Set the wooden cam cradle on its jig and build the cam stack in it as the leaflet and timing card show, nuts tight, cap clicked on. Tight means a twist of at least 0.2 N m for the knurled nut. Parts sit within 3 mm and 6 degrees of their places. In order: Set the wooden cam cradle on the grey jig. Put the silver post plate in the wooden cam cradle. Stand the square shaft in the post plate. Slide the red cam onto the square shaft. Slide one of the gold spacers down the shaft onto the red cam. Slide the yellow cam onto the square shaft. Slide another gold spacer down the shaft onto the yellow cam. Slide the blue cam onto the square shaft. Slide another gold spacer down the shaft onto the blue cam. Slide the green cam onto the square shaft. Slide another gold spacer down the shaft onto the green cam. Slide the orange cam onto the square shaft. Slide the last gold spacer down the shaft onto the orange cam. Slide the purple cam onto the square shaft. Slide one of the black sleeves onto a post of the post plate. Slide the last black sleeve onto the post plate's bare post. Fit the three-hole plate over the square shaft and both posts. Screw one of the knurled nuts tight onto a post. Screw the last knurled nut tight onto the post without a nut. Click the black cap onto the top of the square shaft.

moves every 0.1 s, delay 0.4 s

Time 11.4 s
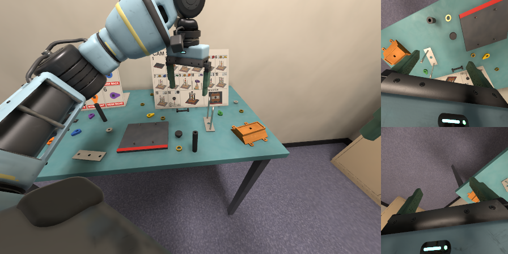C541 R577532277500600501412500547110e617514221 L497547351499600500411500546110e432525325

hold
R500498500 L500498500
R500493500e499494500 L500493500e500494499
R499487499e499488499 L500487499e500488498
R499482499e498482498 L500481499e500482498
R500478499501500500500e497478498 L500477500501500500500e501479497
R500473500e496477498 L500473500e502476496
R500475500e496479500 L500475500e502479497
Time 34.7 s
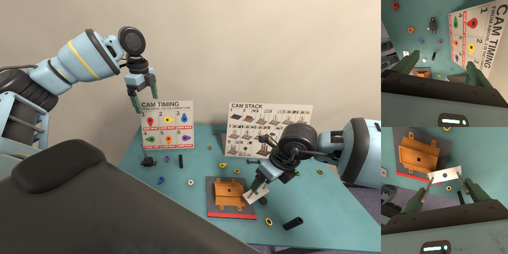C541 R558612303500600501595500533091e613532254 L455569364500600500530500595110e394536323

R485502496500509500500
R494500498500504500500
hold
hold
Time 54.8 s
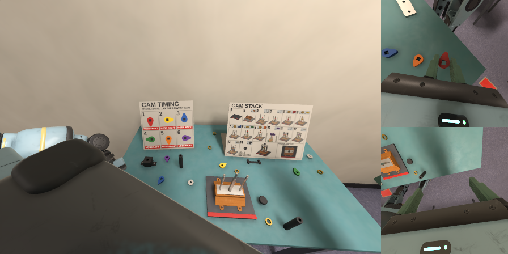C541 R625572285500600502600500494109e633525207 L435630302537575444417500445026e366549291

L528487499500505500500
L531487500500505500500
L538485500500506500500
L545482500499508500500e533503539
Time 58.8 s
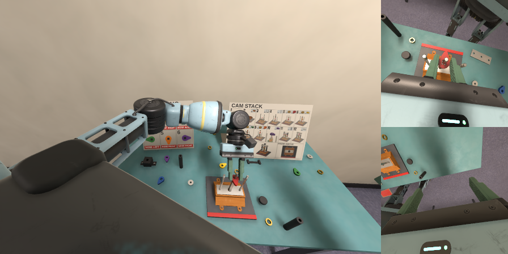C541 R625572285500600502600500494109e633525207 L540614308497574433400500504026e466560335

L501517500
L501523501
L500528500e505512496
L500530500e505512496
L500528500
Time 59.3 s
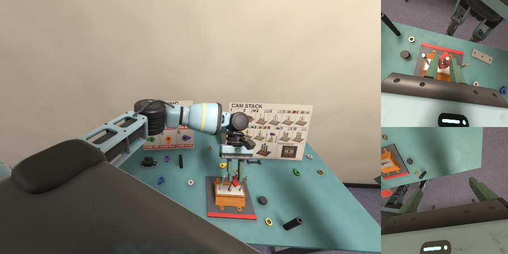C541 R625572285500600502600500494109e633525207 L540618308497574433400500504026e467562334

L500526500
L501519500
L500512500
hold
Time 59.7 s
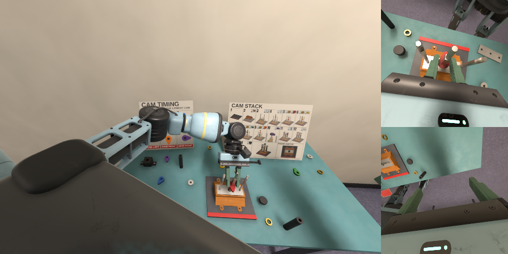C541 R625572285500600502600500494109e633525207 L540631307497574433400499504026e468568332

L500501500
hold
hold
L500500501500500500514
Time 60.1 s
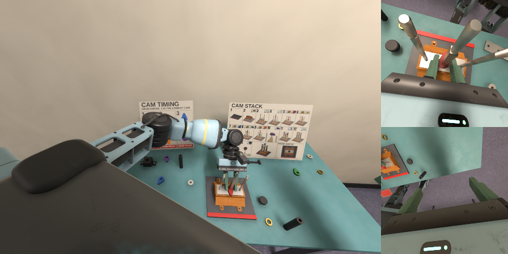C541 R625572285500600502600500494109e633525207 L540637307497574433400500504026e469572331

L500500501500500500513
L500496504
L500493507
L497492509
L494494510
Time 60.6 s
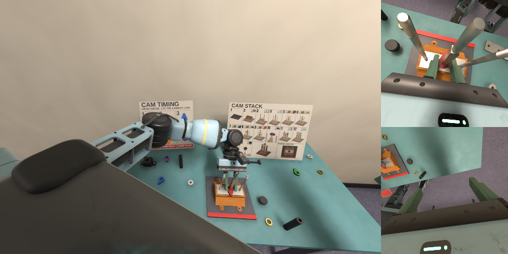C541 R625572285500600502600500494109e633525207 L540637308497574433400500504036e469571331

L491496511
L489498511500500500505
L488499512
L488499513
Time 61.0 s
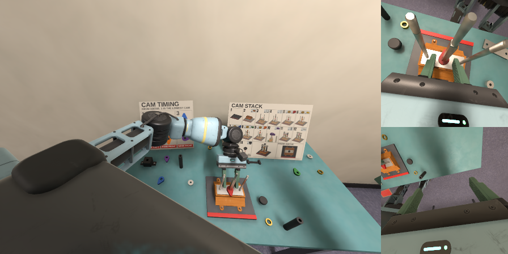C541 R625572285500600502600500494109e633525207 L539634311497574433400500504039e468570332

L488499514e492495504
L488499514e493494503
L489499515
L489499516
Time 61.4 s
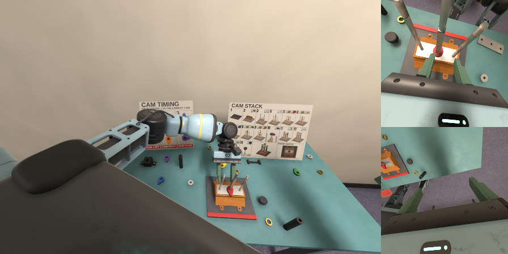C541 R625572285500600502600500494109e633525207 L534633316497574433400500504044e464569333

L489500515500501500500
L490500516500503500500
L490499517500509500500
L490500517501515500504
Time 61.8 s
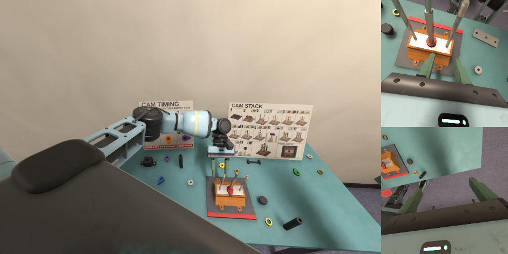C541 R625572285500600502600500494109e633525207 L529632323497574433400500504044e461568335

L489500517501522500500
L489500518500528500500
L489500519500533500500
L489501521501537501500
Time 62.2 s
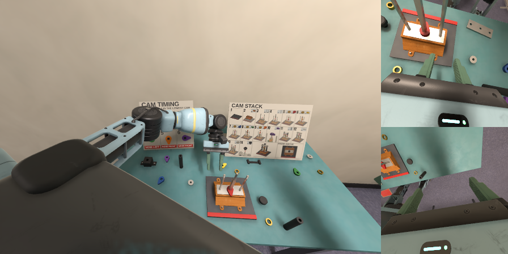C541 R625572285500600502600500494109e633525207 L524632330491574434401500514045e465567334

L489501522501539501500
L491501522501539500500
L492501524501539500500e518493490
L494500525501539500500e510490496
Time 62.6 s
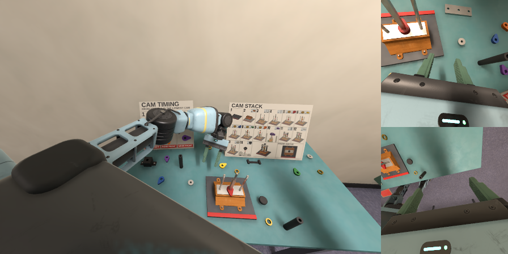C541 R625572285500600502600500494109e633525207 L519632338464575444416500555048e481567327

L496500525501538500500e501489503
L497501525501538500504e494488508
L498502526500538500500e490486510
L500501526500538500500
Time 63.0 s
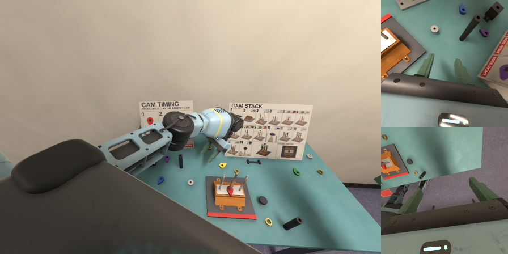C541 R625572285500600502600500494109e633525207 L515632349439575474461500592048e489565323

L501502525501538500500
L503501525501538500500
L504501524500537500500e482482511
L506502524500538500500e478484512
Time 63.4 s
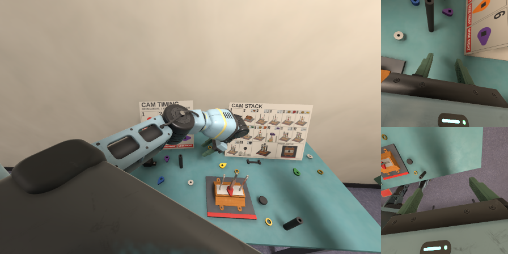C541 R625572285500600502600500494109e633525207 L514633360434575512519500598052e485559327

L507502523500538499500e472491513
L508503522500537499500e468497513
L509501522501537499500e468495511
L510504519501537500505e465501510
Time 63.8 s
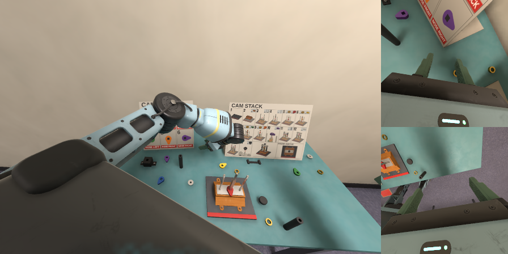C541 R625572285500600502600500494109e633525207 L516633371452574547570500572052e476552332

L511502519501538500500e465501509
L511504518500536499500e467502506
L511503518500531499500e475502504
L511503517500525500500e484503502
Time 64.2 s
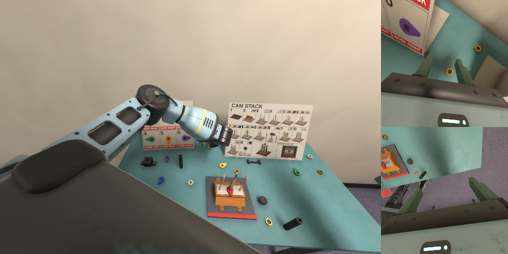C541 R625572285500600502600500494109e633525207 L520635380485574565598500522052e462551337

L510505516500517500500e492508501
L509503517500511499503e496511500
L508505517
L508505516
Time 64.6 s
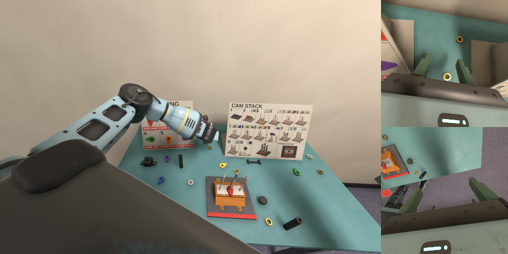C541 R625572285500600502600500494109e633525207 L525636388519574564596500471057e452552339

L510505515500500500497
L510505515
L510505515
L511505514
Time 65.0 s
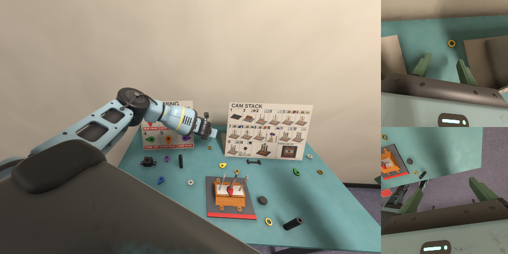C541 R625572285500600502600500494109e633525207 L529638395528574561591500458060e453556338

L511506513
L511506513
L510506511500500500505
L508504509
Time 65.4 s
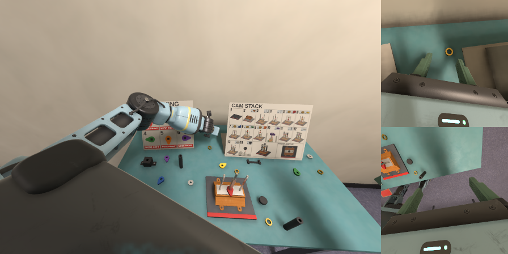C541 R625572285500600502600500494109e633525207 L533640402528574561591500458057e461560336

L506502506
L504501504500500500497
hold
L500501500
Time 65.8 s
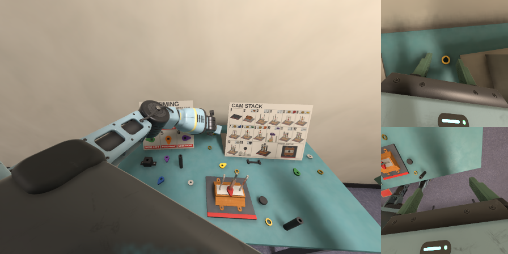C541 R625572285500600502600500494109e633525207 L538643407528575560591500458062e469565333

hold
L500500500
hold
hold
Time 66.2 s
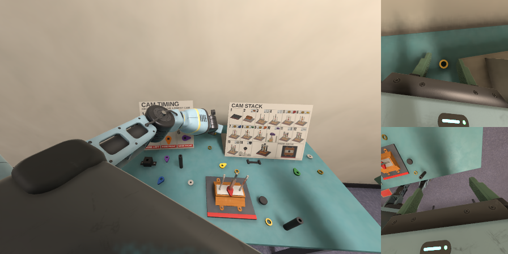C541 R625572285500600502600500494109e633525207 L539643408528575560591500458059e471566332

L501506500500500499481
L502511500501500499477
L502512500
L501509500
L500505500
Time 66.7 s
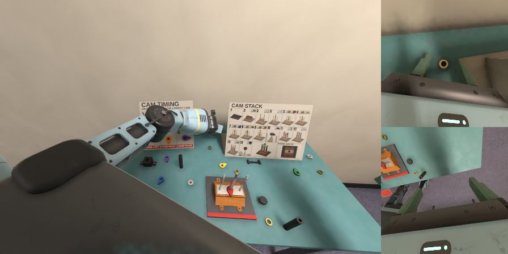C541 R625572285500600502600500494109e633525207 L539644408529574560591499458053e471567332

hold
hold
L500500500500501500483
hold
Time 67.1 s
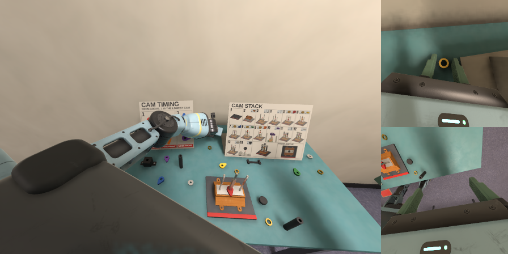C541 R625572285500600502600500494109e633525207 L540648408529574561591500458036e473571330

hold
hold
hold
L500500500500499500495
hold
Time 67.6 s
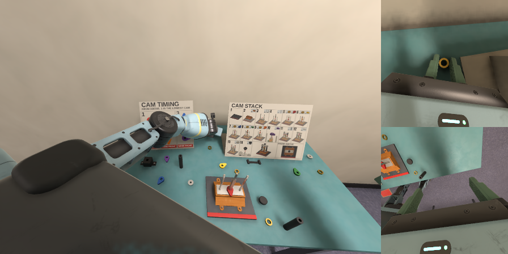C541 R625572285500600502600500494109e633525207 L540648408529574561590500457022e473571330

hold
hold
L500495500
L500488500
L500478500
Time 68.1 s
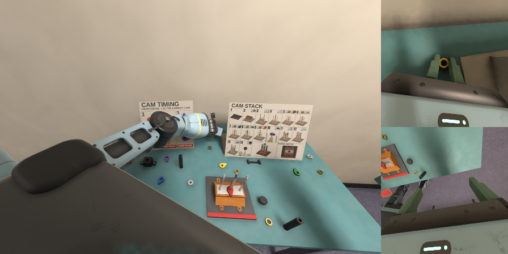C541 R625572285500600502600500494109e633525207 L540648408529574561591499458022e473571330

L500470498e489473510
L500462494e485465512
L499456489499501501500e481462511
L499453479
L499450471500500500500
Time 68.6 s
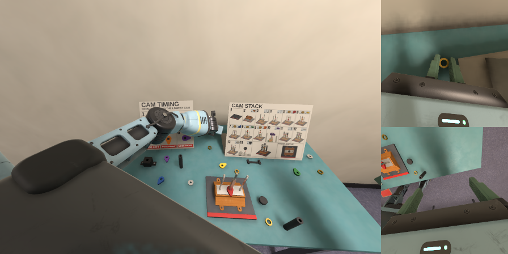C541 R625572285500600502600500494109e633525207 L540641408529574561591499458022e469563333

L499456462
L499462456
L499468451e486469499
L498474447
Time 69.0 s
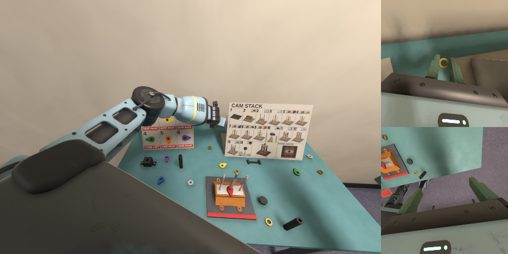C541 R625572285500600502600500494109e633525207 L540622401529574561590500457022e460546337

L498480445
L499484443
L499488442
L499491441e509486495
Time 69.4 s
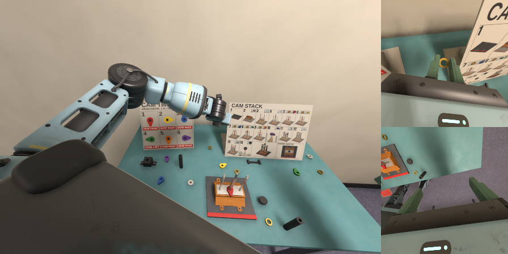C541 R625572285500600502600500494109e633525207 L539605382529574561591499458022e452532337

L499494441
L499496441
L498500440
L499502440
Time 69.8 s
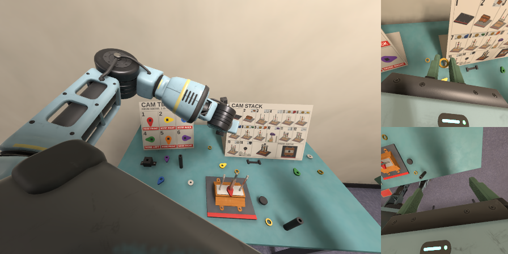C541 R625572285500600502600500494109e633525207 L538599357529574561591499458022e453526336

L499504441500500501500
L499505443e539500486
L499506450
L499506460
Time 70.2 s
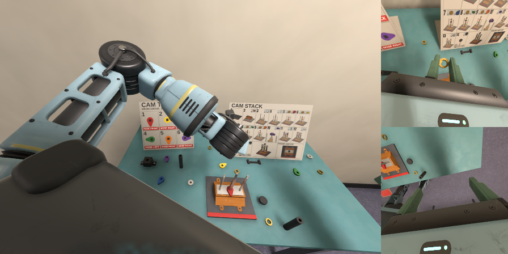C541 R625572285500600502600500494109e633525207 L537597331529574561591499458022e463524333

L499506474
L500505485
L500503493
hold
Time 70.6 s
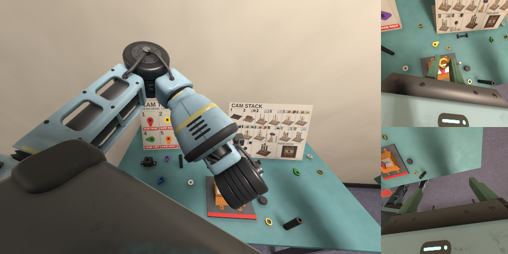C541 R625572285500600502600500494109e633525207 L537599308529574561591500458022e478525327

hold
hold
L502501505
L505501512
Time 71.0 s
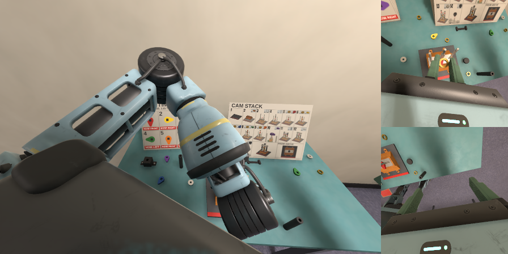C541 R625572285500600502600500494109e633525207 L537601302529574561591500458022e482526326

L508501518
L510502521
L508504516
L504506509
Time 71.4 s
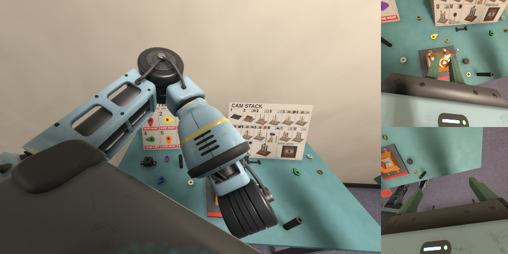C541 R625572285500600502600500494109e633525207 L538601304528574561591500458022e481526327

L501510503
L500515500
L500518499
L500518500
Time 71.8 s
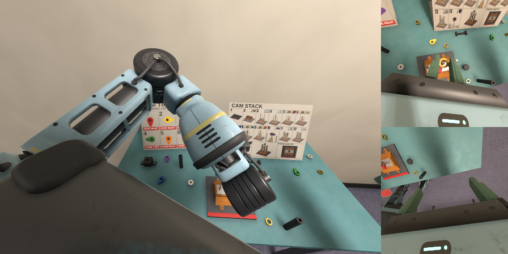C541 R625572285500600502600500494109e633525207 L541603311528574561591500458022e478527328

L500516500
L500512500
L500508500
L500506500
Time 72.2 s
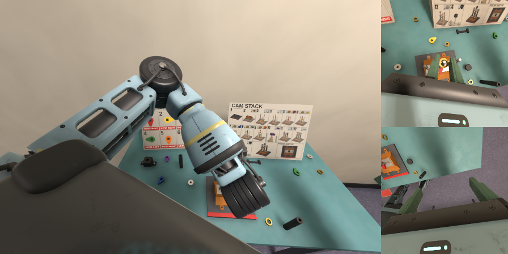C541 R625572285500600502600500494109e633525207 L541610311529574561591500458022e480532328

hold
hold
hold
L500505500
